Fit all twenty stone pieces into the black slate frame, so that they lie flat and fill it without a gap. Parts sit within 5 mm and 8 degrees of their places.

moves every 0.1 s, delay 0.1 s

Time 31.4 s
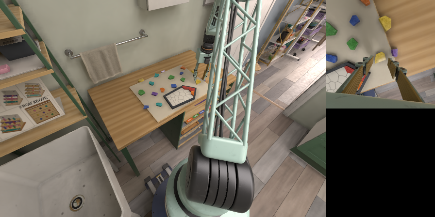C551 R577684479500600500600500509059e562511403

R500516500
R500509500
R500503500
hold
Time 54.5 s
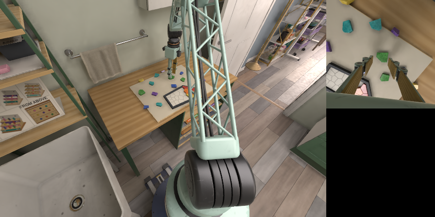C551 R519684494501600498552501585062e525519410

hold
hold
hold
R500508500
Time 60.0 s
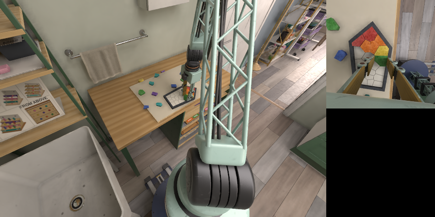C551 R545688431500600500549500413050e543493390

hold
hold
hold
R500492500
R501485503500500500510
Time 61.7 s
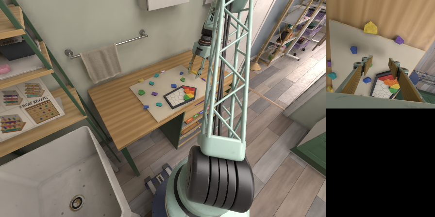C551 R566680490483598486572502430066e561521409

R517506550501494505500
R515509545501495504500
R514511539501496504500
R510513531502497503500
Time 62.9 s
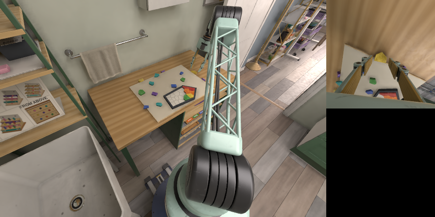C551 R576686518476596483579509439066e571563425

R495515497500500501500
R495515497
R498509499
R499503499
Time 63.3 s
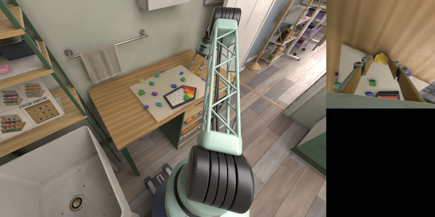C551 R574691517476595483579509439066e570564425

hold
R500500500
R500499501500500500474
hold
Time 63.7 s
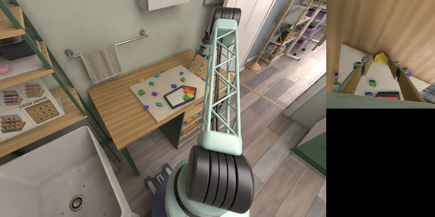C551 R574691517476595483579509439066e570564425

R500500500
hold
hold
hold
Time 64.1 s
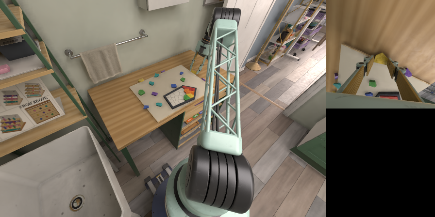C551 R574691517476595483579509439054e570564425

hold
hold
R500484500
R499470498500502499500
R492470486499510497500
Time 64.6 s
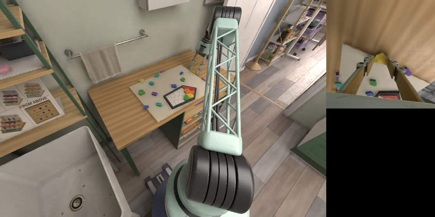C551 R574690516475595483579509439053e570563425

R484485474497519494500
R479493465496526492500
R477493462495529490500
R474495458495531490500
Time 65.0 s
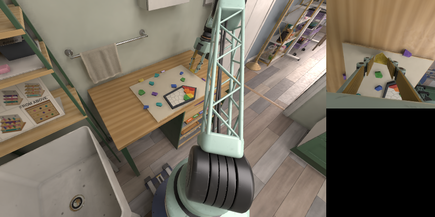C551 R568681506479597487557502418053e566541419

R472497456496533491500
R472497454496535491500
R473498455497535492500
R473499456497535492500
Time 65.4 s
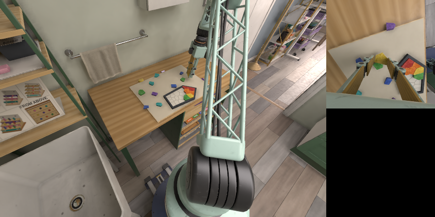C551 R558680490486599492517495402053e556519409

R473500457498534493500
R474501459498533494500
R475502460499532495500
R477503462499530495500
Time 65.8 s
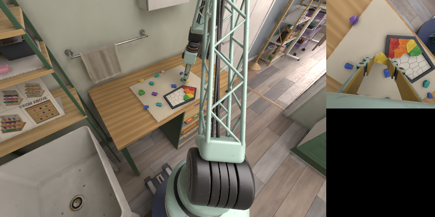C551 R546680469494600498461496408053e546504400

R478503464500528496500
R482504472500523497500
R488504480499516498500
R494505491499508499500
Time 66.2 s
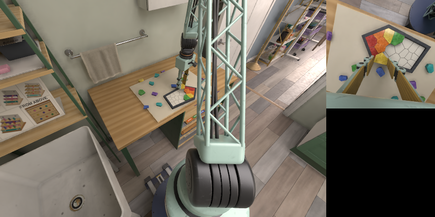C551 R537682456500600501430501429053e537497394

R498506497
hold
hold
R501499500
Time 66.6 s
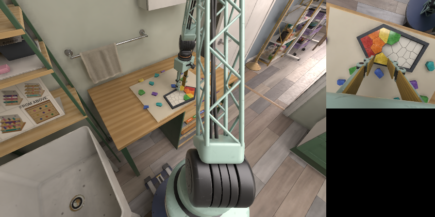C551 R536684454500600500427500432053e535497394

hold
hold
hold
R499501500498500498500
R499503501496500496500
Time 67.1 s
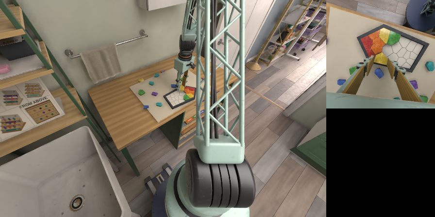C551 R536684454500600500427500432053e536497394

R499505501
R500506501
R500504500
R500503501
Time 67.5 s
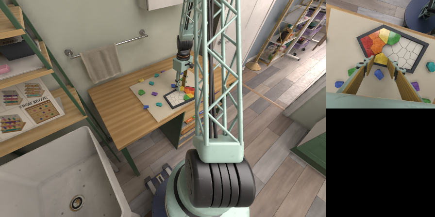C551 R536686454504600496427500432053e533500397

R501502502
R501502503
R501501503
hold
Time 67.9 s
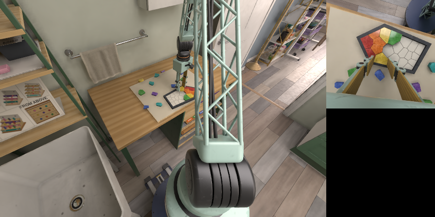C551 R536687455504600496427500432053e534501397

hold
hold
R500499501500500500510
R500500500500500500506
R500500500
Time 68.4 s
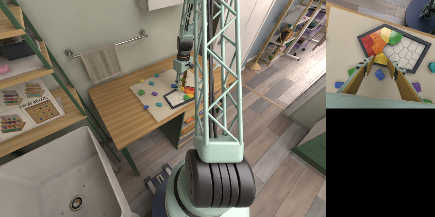C551 R537687455504600496427500431054e534501398

hold
hold
hold
R500492500
R497485501500497500500
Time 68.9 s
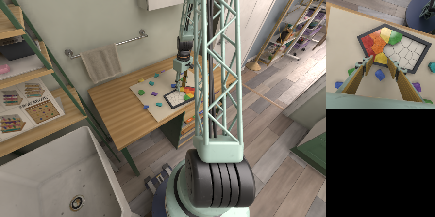C551 R537687455504600496427500431060e534501398

R485485505500486500497
R470492511499474500500
R457497516498463500500
R451497518498456500500
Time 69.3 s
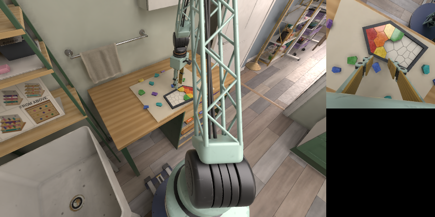C551 R528681459504600497447500415057e530499395

R448498519498453500500
R447498519498453501500
R448498519498453501500
R448499519497454501500
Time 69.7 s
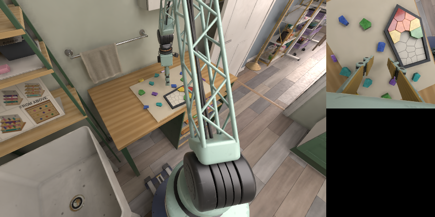C551 R507680467507600497513496401057e515503397

R448501518497454501500
R448501519497454501500
R448501518497453502500
R447501519497453502500
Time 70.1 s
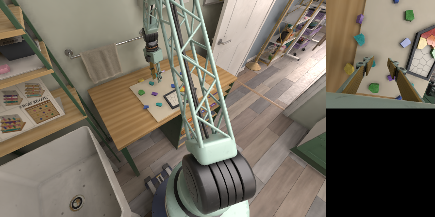C551 R485680475510599496572490432057e500509399

R448503519497453501500
R448503519497454501500
R452506518497458501500
R458508516498463502500
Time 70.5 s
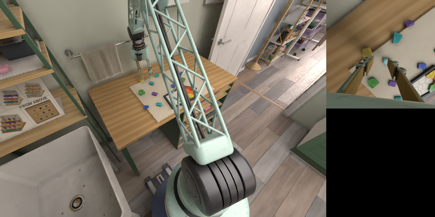C551 R463681482512599496599488493057e487519401

R468512511498471502500
R478512508499480502500
R490509504501490501500
R498503502
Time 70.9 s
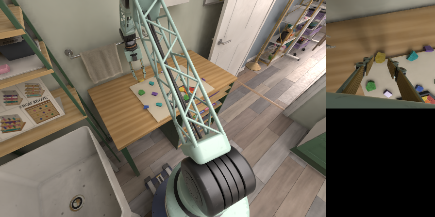C551 R451685486512599497595489529057e478528404

hold
hold
hold
hold
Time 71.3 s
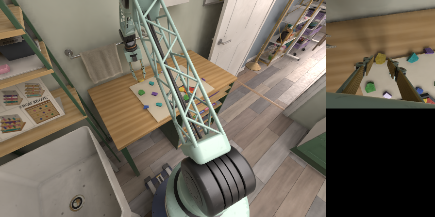C551 R450686487512599498594490532057e477528404

R500508499499501501500
R501515499
R501516499
R501510500
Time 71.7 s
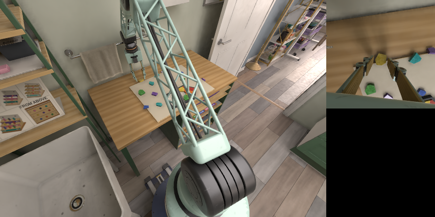C551 R451690486511599497595491531057e478530404

hold
hold
hold
R500500499500501500475
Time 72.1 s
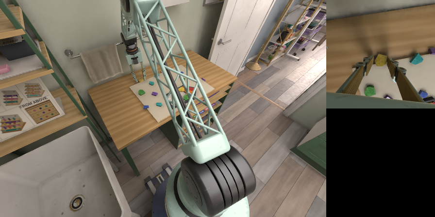C551 R451691487511599498595491531057e477532406

hold
R500500500500500500500
hold
hold
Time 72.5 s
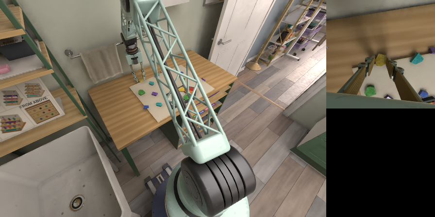C551 R451691487511599497595491530046e477531405

hold
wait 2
R502484497
R506470494500498500500
R517470490500490504500
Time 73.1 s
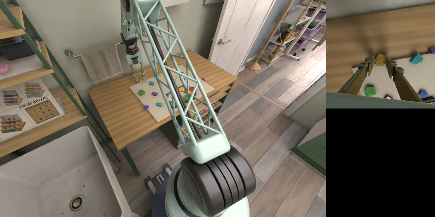C551 R451691486511599497595491530045e478530405

R527485489500480507500
R534494487500476509500
R535494484500476509500
R535497483501477508500
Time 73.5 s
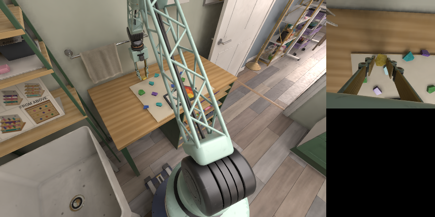C551 R461681482503600501585497552045e488516400

R533499484501478507500
R530499485502479506500
R529500486502480506500
R529501486502481506500
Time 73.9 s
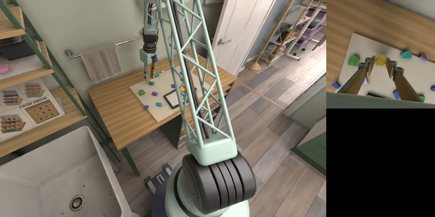C551 R474680475491600504564503577045e502506397

R528504487503481506500
R527505487504482505500
R525507487504483505500
R523509488503484504500
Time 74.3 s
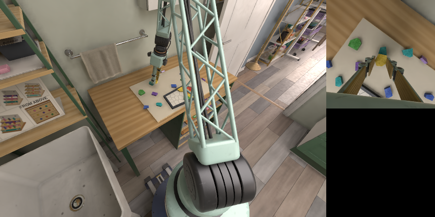C551 R485681470482598505544503590045e513503397

R520513491503486504500
R512513494501492502500
R504509498
R498504499
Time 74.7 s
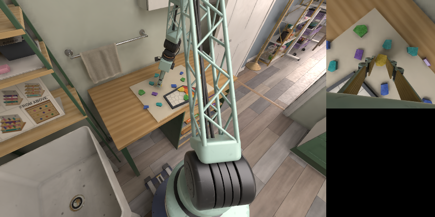C551 R494687465474596506523500597045e522504399

hold
R500499500501499500500
hold
hold
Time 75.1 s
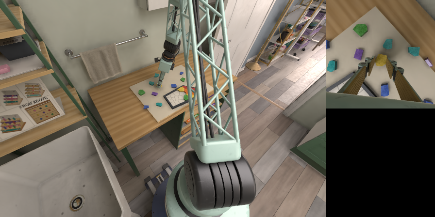C551 R494688465475597505523501597045e521505400

hold
R500504500499500500500
R500507500
R500508501
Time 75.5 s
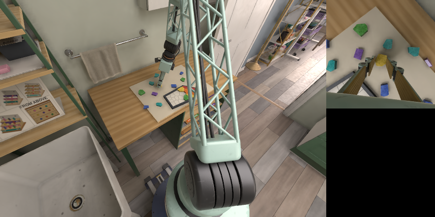C551 R494688465475597505523500597045e521505400

R500505500
R500503500
hold
hold
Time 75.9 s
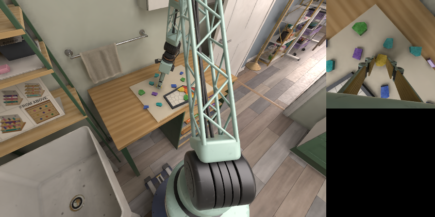C551 R494691465475597505523501597045e521507401

R500500500500500500510
R500500500500500500508
hold
hold
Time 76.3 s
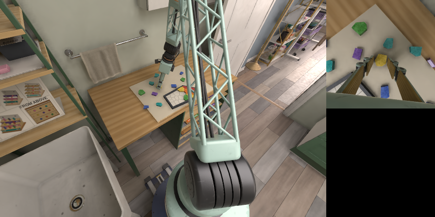C551 R494691465475597505523501597055e521507402

hold
hold
hold
hold
R500491500
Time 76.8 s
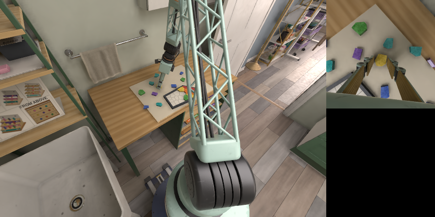C551 R494691465475597505523501597053e521507402

R499483500500500500504
R498477500499500495500
R497480500497500489500
R496488501497500485500
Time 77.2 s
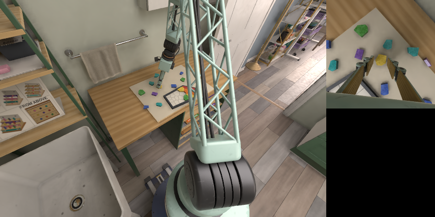C551 R494686465475597505523501597056e520503398

R497497501497500484500
R497506502498500487500
R498509501498499490500
R500508501
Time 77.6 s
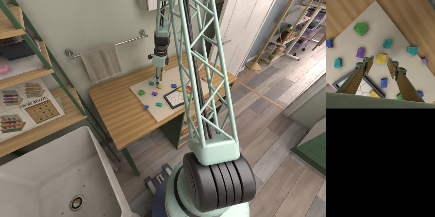C551 R492682465493600501523500597058e510503396

R500503500500500498500
hold
hold
hold
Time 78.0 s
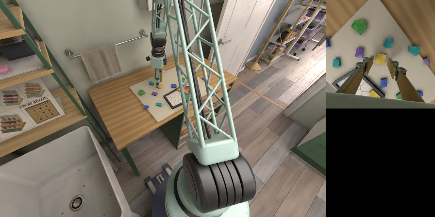C551 R492684466500600500522500597058e507505397

hold
R499508500
R499515500
R499516500
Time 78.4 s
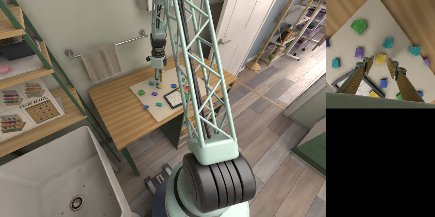C551 R492685466500600500522500597057e507505398

R500509499
R500504499
hold
hold
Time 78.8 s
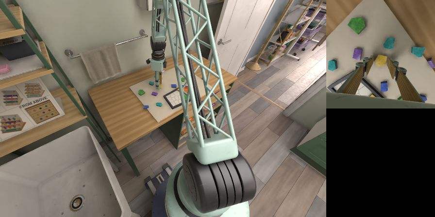C551 R492690466500600500522500597058e506508400

R500500500500499500474
hold
R500500500500500500500
hold
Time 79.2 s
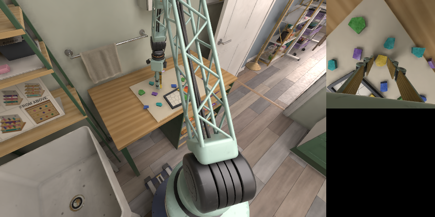C551 R492690466500600500521500598055e506508400

hold
hold
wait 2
R500490500
R503480499
